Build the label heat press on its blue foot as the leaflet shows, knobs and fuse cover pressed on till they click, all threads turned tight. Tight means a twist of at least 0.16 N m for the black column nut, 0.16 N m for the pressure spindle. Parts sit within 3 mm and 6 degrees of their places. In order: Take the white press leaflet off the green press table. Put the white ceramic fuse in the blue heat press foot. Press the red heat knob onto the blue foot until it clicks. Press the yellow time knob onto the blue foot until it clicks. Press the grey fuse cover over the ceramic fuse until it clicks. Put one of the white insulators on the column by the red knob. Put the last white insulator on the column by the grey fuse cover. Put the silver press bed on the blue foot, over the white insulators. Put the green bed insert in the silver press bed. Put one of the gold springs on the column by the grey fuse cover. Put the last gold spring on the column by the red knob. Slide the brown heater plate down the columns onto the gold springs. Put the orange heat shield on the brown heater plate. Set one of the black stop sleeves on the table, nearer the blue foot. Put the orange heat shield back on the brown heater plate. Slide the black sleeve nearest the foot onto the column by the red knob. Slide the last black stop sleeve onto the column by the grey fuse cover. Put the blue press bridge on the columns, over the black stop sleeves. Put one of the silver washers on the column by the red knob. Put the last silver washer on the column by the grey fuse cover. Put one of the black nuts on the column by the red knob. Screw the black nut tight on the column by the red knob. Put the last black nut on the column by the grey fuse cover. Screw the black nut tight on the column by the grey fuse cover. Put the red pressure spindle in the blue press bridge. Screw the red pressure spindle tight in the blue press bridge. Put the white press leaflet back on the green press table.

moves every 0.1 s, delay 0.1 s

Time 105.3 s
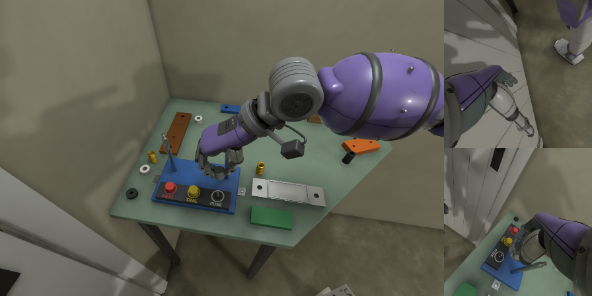C550 R499594309500600500401500511015t516533623i523563625m507563625r490543556e596547296 L428727178500576436527438426096t515512623i521394624m504394625r487393622e444602183 E484550

R499530499500504500500
R500516500t502519493i499490497m499491497
Rt501517494m499492497
Rt501516494i499491497
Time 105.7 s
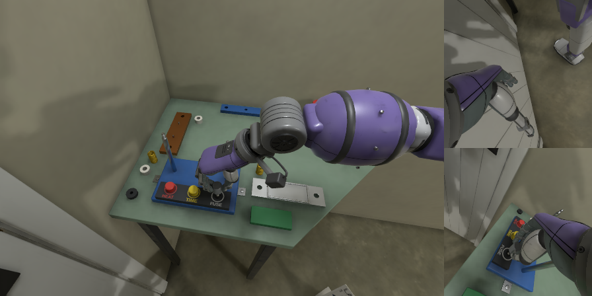C550 R498607308500600500401500517015t516533623i523563625m506563625r490543556e595553294 L428727178500576436527438426096t515512623i521394624m504394625r487393622e444602183 E484550

Rt501515495m500493497
R501501500t501514495i498492497
R502504500500501501500t501515495
R502506500
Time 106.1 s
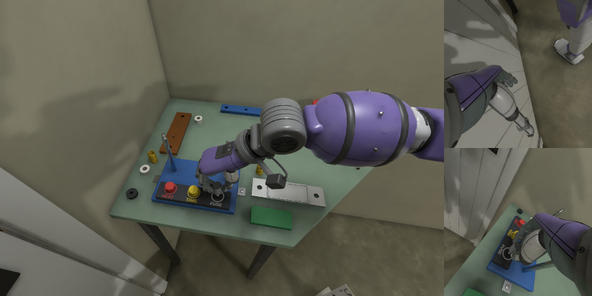C550 R498607308500600500401500517016t516533623i523563625m506563625r490543556e595554294 L428727178500576436527438426096t515512623i521394624m504394625r487393622e444602183 E484550

R501507500t502519493i499490497m500491496
R500508500t502522492i499488497m500490496
R500509500
R500508500i498488496
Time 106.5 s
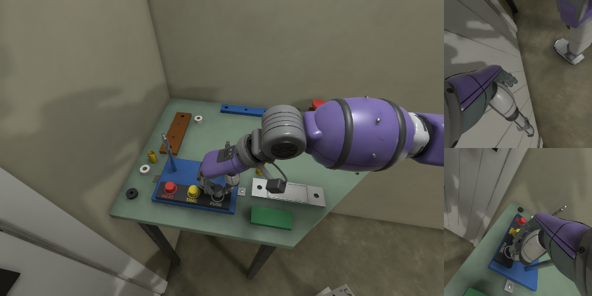C550 R498610308499600500402499518015t516533623i524563625m506563625r490543556e596555293 L428727178500576436527438426096t515512623i521394624m504394625r487393622e444602183 E484550

R500508500t502520493i498489496
R500507500t501517494i498491497m500492497e499500501
R500504500t501515495i498492497m500493497
Rt501514495i498493498m500494498
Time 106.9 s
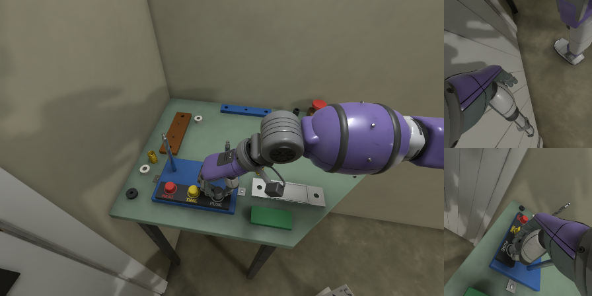C550 R498613308499600500402499517015t515532624i524562625m506563625r490543556e595555293 L428727178500576436527438426096t515512623i521394624m504394625r487393622e444602183 E484550

hold
Rt502516495
Rt502524491i499489496m500490496
Rt504535483i498482493m499484493r500499501
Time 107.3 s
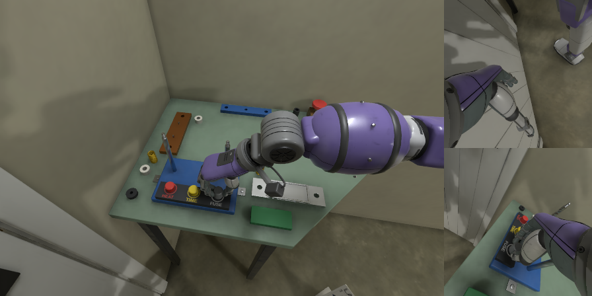C550 R498613308499600500402499517016t515532623i523562625m506563624r490543556e595555293 L428727178500576436527438426096t515512623i521394624m504394625r487393622e444602183 E484550

R500503500t505538480i497481492m499483492
R500506500t505538480i497480492m499482491
R500509500m499481491r500501499
R501512500
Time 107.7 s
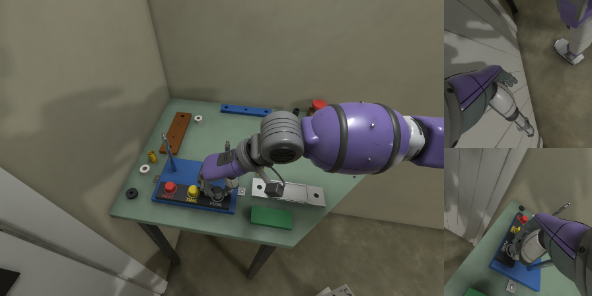C550 R498613308499600501402498518014t515533623i525561625m508563624r490543556e595555293 L428727178500576436527438426096t515512623i521394624m504394625r487393622e444602183 E484550

R501514499
R501515499
R501514500
R502514500
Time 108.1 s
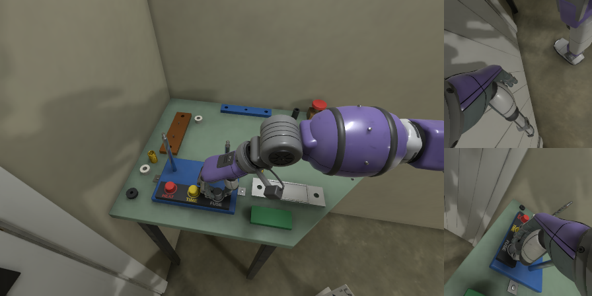C550 R498615308498600501402498517014t514533623i526560624m508563624r490544555e595556293 L428727178500577436527438426096t515512623i521394624m504394625r487393622e444602183 E484550

hold
hold
R502510500
R502507500
R502505500
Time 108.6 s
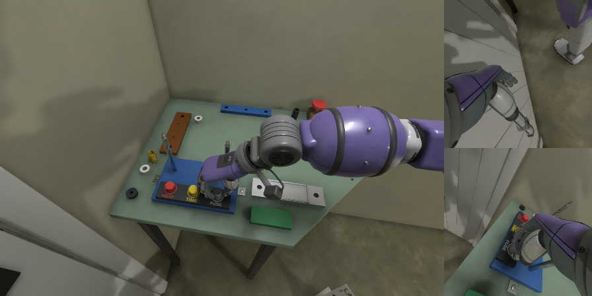C550 R498615308498600501402498517014t514533623i526560624m508563624r490544555e595556293 L428727178500577436527438426096t515512623i521394624m504394625r487393622e444602183 E484550

R502502500
R501499500
R501497500
R501497500
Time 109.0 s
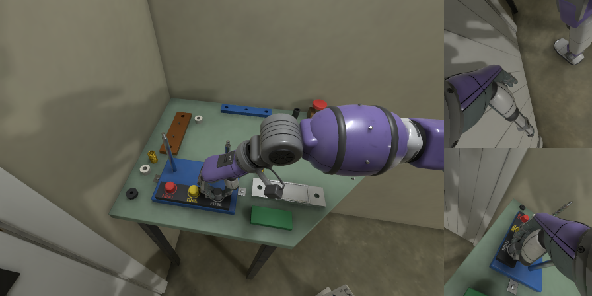C550 R498614308499600500402499518014t514533623i526561625m508564625r490544555e595556293 L428727178500576436527438426096t515512623i521394624m504394625r487393622e444602182 E484550

hold
Rt506536481i495482492
hold
Rt504528488i496487495m498485493
R501499500t501510497i499495499m499495498
R501500500t500499500i501500500m500501500
Rt500499500i501501500
Rt500499500i500501500m500502500
Rt500498500i500502500m500502500
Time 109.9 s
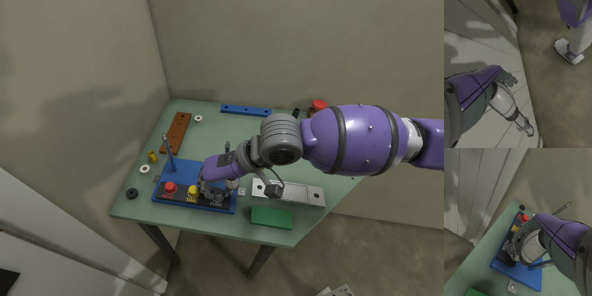C550 R498614308499600500402499518019t514531624i527563625m508566625r490544555e595556293 L428727178500576436527438426096t515512623i521394624m504394625r487393622e444602182 E484550

Rt500493500i499505500m500505500r500499502
Rt500488501i499512500m499511500r500498505
R500499500t501489501i498511500r500497506
R500490500i498507500m499504500r500498507
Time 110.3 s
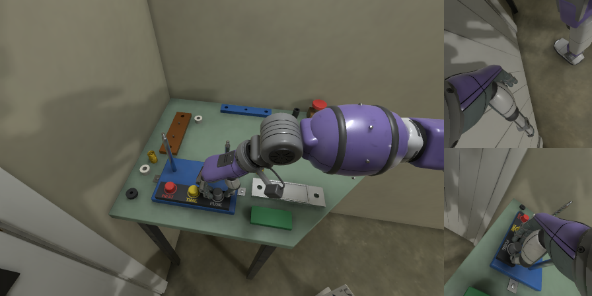C550 R498614308499600500402499518035t514523624i526572625m508574625r490542559e595556293 L428727178500576436527438426096t515512623i521394624m504394625r487393622e444602182 E484550

R500482499500501500500m499500500r500499505
R497482498498507501500t500499500i499500500r500500504
R494487497497512501500
R495494497497510500500
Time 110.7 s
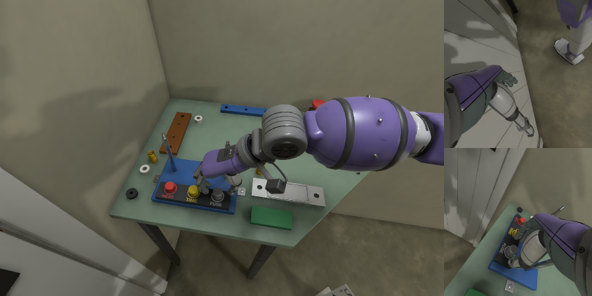C550 R498608307499600499402499522043t515518624i524576625m506576625r490540565e596554293 L428727178500576436527438426096t515512623i521394624m504394625r487393622e444602183 E484550

R498498499499504500500
hold
hold
hold
